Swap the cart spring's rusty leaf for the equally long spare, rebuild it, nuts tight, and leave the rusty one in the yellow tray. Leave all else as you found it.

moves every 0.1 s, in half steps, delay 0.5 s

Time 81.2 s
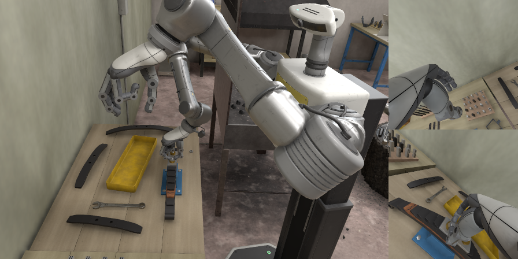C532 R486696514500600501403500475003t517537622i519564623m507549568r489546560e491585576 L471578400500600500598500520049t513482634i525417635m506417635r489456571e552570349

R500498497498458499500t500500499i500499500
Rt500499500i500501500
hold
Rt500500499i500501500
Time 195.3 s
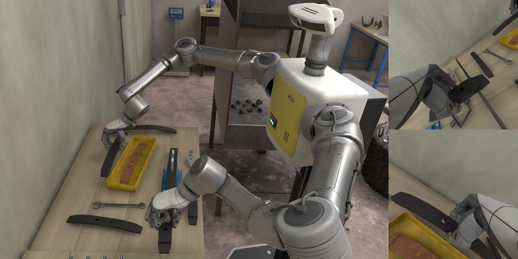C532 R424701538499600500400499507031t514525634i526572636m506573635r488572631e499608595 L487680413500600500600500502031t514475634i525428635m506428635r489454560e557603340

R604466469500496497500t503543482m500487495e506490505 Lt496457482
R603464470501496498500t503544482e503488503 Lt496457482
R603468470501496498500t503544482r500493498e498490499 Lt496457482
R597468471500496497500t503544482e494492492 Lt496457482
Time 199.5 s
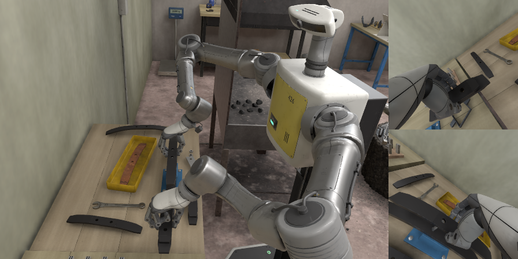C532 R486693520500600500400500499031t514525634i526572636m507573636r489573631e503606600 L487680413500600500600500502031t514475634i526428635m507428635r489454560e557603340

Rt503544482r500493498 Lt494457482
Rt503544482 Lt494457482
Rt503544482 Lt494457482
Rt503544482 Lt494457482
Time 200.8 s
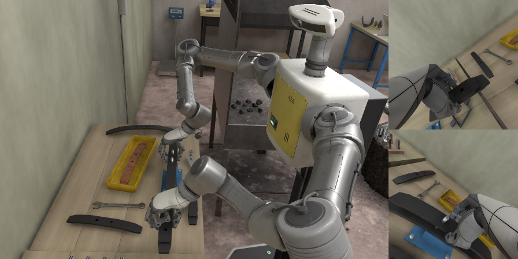C532 R486701520500600500400500499031t514525634i526572636m507573636r489573631e502611599 L487680413500600500600500502031t514475634i526428635m507428635r489454560e557603340

Rt503544482 Lt494457482
Rt503544482 Lt494457482
Rt503544482 Lt494457482
Rt503544482 Lt494457482
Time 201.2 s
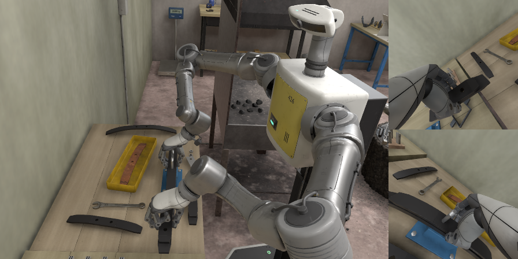C532 R486708520500600500400500499031t514525634i526572636m507573636r489573631e502616598 L487680413500600500600500502031t514475634i526428635m507428635r489454560e557603340

R503500503t501524494i498487497m500493498r500496499 Lt494457482
Rt500501500i500499500m500499500r500499500 Lt494457482
Rt500499500i500501500m500501500r500501500 Lt494457482
Lt494457482
Rt500500499i500501500m500501500r500501500 Lt494457482
Ri500501500m500501500r500502500 Lt494457482
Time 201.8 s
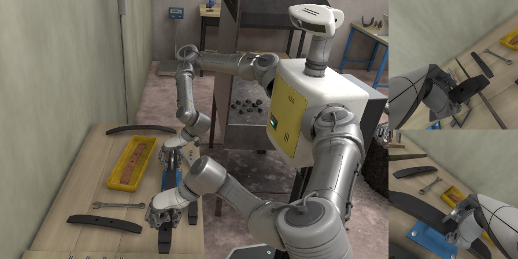C532 R486709520500600500400500499031t514525634i526572636m507573636r489573631e502617597 L487680413500600500600500502031t514475634i526428635m507428635r489454560e557604340

Rt499497500i500505500m500505500r500505500 Lt494457482
Rt499495500i499509499m500508499r500508500 Lt494457482
Rt499494500i499509499m500509499r500510500 Lt494457482
Rt499497500r500506500 Lt494457482
Ri500502500 Lt494457482
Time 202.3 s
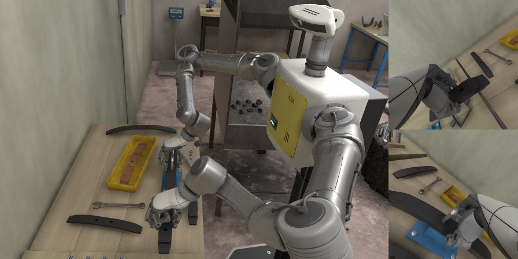C532 R486709521500600500400500499036t514522634i526574636m507574636r489574631e502617598 L487681413500600500600500502031t514475634i526428635m507428635r489454560e557604340

Rt500501500 Lt494457482
Rm499500500 Lt494457482
Lt494457482
Lt494457482
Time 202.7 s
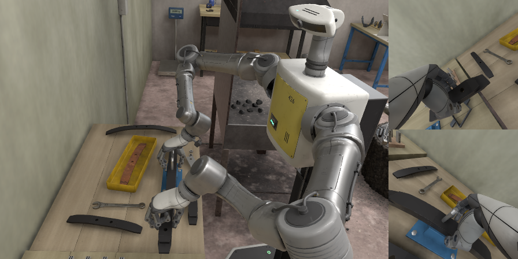C532 R486709521500600500400500499049t513517634i525583635m507583635r489584631e502617598 L487680413500600500600500502031t514475634i526428635m506428635r489454560e557604340

Lt494457482
R503492500 Lt494457482
R503484500e495486496 Lt494457482
R502468501 Lt494457482
R502448501 Lt494457482
R504434498 Lt494457482
R507424495 Lt494457482
R513430488 Lt494457482
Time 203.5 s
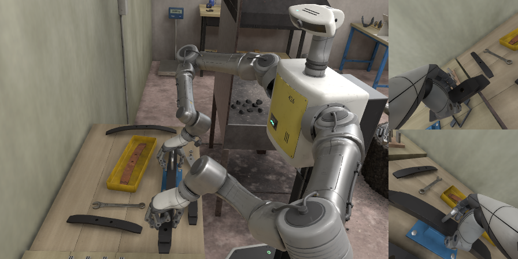C532 R486709520500600500400500499050t513518634i525584635m506584635r489585631e502617598 L487680413500600500600500502031t514475634i526428635m507428635r489454560e557604340

R523446477 Lt494457482
R536468462 Lt494457482
R549486447 Lt494457482
R557508438 Lt494457482
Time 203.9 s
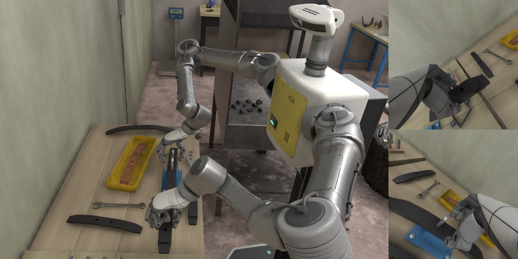C532 R486699520500600500400500499050t513518634i525584635m506584635r489585631e502610599 L487680413500600500600500502031t514475634i526428635m507428635r489454560e557603340

R561526436 Lt494457482
R556544442 Lt494457482
R546560453 Lt493457482
R536568465 Lt493457482
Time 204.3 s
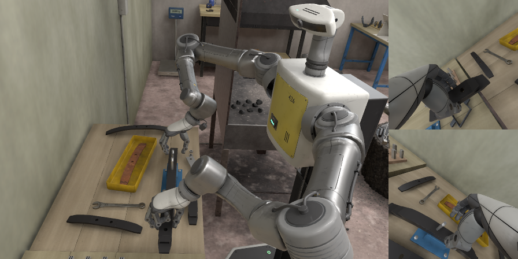C532 R490687516500600500400500499050t513518634i525584635m506584635r489585631e499605595 L487680413500600500600500502031t514475634i526428635m507428635r489454560e557603340

R527564476e497552455 Lt493457482
R519552485e493524462 Lt493457482
R512534492e494506471 Lt493457482
R505516497e495498485 Lt493457482
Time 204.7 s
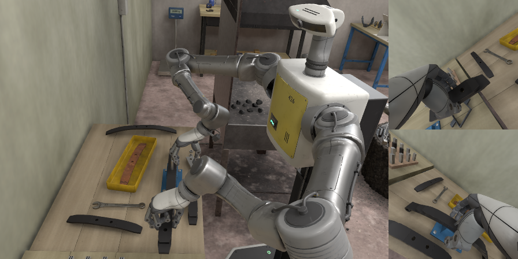C532 R502692502500600500400500499050t513518634i525584635m506584635r489585631e490618577 L487681413500600500600500502031t514475634i526428635m507428635r489454560e557603340

R504504501 Lt493457482
Lt493457482
R503498503 Lt493457482
Lt493457482
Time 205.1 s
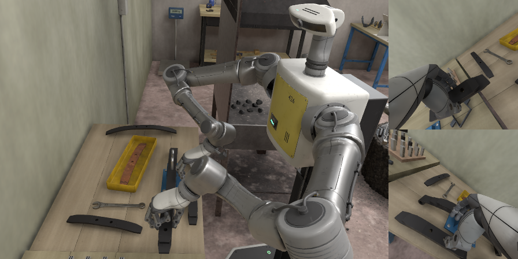C532 R508706496500600500400500499050t513518634i525584635m506584635r489585631e489630565 L487680413500600500600500502031t514475634i526428635m507428635r489454560e557603340

Lt493457482
Lt493457482
Lt493457482
Lt493458482
R502498504 Lt493458482
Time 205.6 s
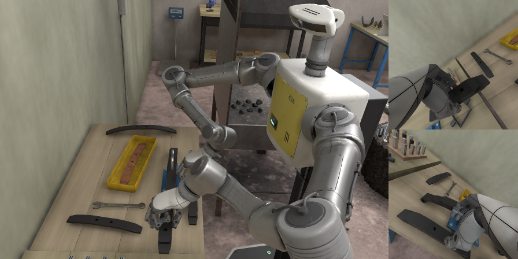C532 R509708495500600500400500499050t513518634i525584635m506584635r489585631e488630563 L487680413500600500600500502031t514475634i526428635m507428635r489454560e557603340

Lt493457482
Lt493457482
Lt493457482
Lt493457482
R502500501 Lt493457482
R502506501 Lt493457482
R503516503500498500500 Lt493457482
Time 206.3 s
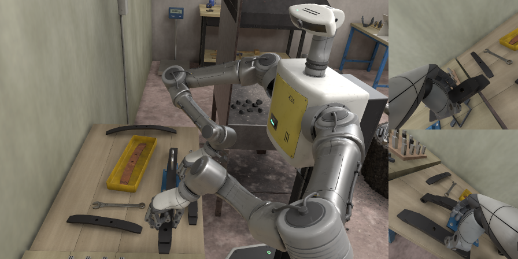C532 R508708496500600500400500499050t513518634i525584635m506584635r489585631e488630563 L487680413500600500600500502031t514475634i526428635m506428635r489454560e557603340

R504530501 Lt493457482
R504542501 Lt493457482
R504550501 Lt493457482
R503552500 Lt493457482
R502546501499498502500 Lt493457482
R503538503 Lt493457482
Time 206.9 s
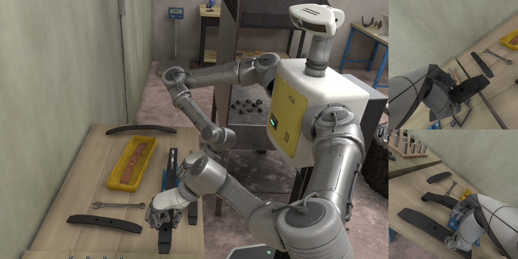C532 R508711496500600500400500498050t513518634i525584635m506584635r489585631e488631563 L487680413500600500600500502031t514475634i526428635m506428635r489454560e557603340

R503526503 Lt493457482
R502516501 Lt493457482
Lt493457482
Lt493457482
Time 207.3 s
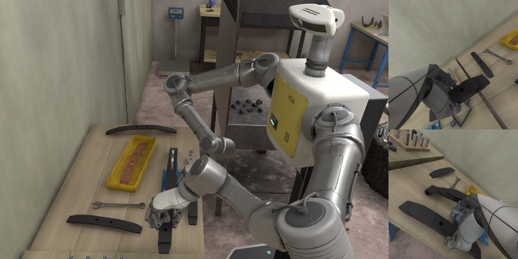C532 R509722495500600500400500498050t513518634i525584635m506584635r489585631e490637562 L487680413500600500600500502031t514475634i526428635m506428635r489454560e557603340

R503498503t500501500i500499500m500499500r500498500 Lt493457482
Rt501504500i500495500m500495500r500495500 Lt493458482
Rr500495500 Lt493458482
Rt501504500i500495500m500496500r500495500 Lt493457482i496522492
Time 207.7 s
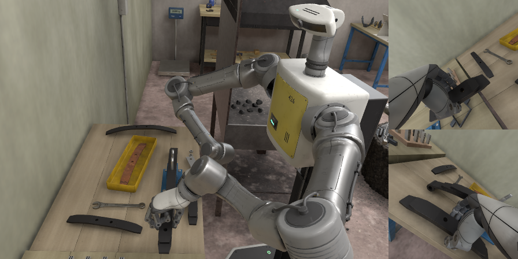C532 R509727495500600500400500497050t513518634i525584635m506584635r489585631e492641562 L487680413500600500600500502031t514475634i526428635m507428635r489454560e557603340

Rt501503500i500496500m500496500r500495500 Lt493457482
Rt500503500i500496500m500496500r500495500 Lt493458482m500522489
Rt500503500i500496500m500496500r500495500 Lt493458482
Rt500503500i500496500m500496500r500495500 Lt493458482m499521490
Rt500499500i500501500m500496500r500499500 Lt493457482m497520491
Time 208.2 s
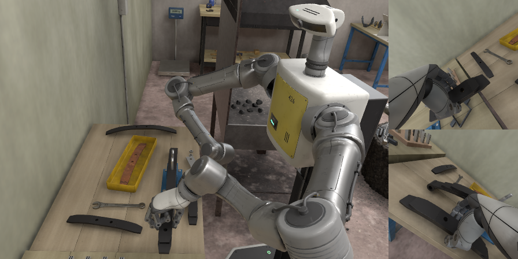C532 R509727495500600500400500497044t514520634i525580635m506580635r489581631e492641562 L487680413500600500600500502031t514475634i526428635m506428635r489454560e557603340

Rm500495500 Lt493457482
Rt501516497i499492498m500497499r500497499 Lt493457482
Rt503533490i498482495m500493497r500495499 Lt493457482
Rt505545482i497475492m500489495r500494498 Lt493457482
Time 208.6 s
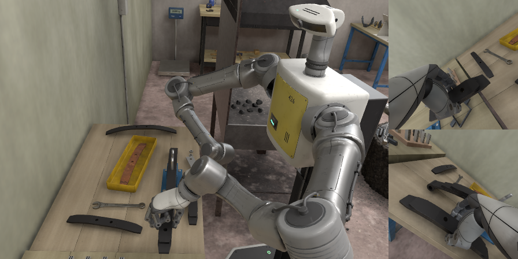C532 R509727495500600500400500497036t514523634i525576635m506576635r489575631e492641562 L487680413500600500600500502031t514475634i525428635m509428635r489454560e557603340

Rt505543482r500493498 Lt493457482
Rt505543482i498476491m500487495 Lt493457482
Rt505542482 Lt493457482
Rt505542482i498475491 Lt493457482
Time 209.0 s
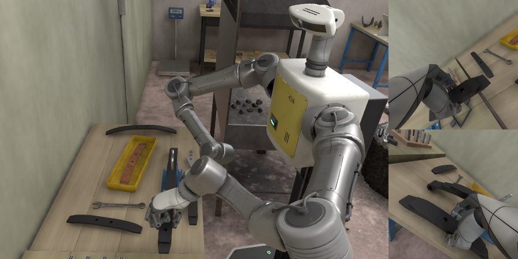C532 R509727495500600500400500497035t514523634i525575635m506573636r489574631e492641562 L487680413500600500600500502031t514475634i525428635m509428635r489454560e557603340

Rt505542482 Lt494457482
Rt505542482 Lt494457482
Rt505542482 Lt494457482m498521490
R502490501t505542482 Lt494457482
R502478501t505542482 Lt494457482i498521492
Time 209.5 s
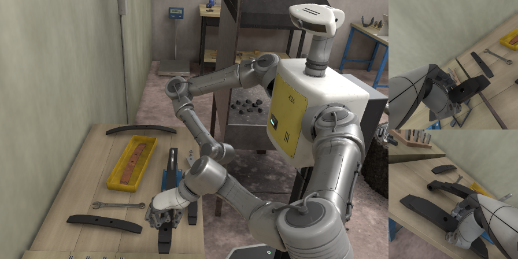C532 R509727495500600500400500497031t515526634i525573635m507573635r489573631e492641562 L487680413500600500600500502031t514475634i525428635m509428635r489454560e557603340

R502454501t505543482 Lt494457482
R500430503t505543482 Lt494457482
R494412510t505543482 Lt494457482i496520493m496520491
R486394519t505543482 Lt494457482
R477392533t505543482 Lt494457482
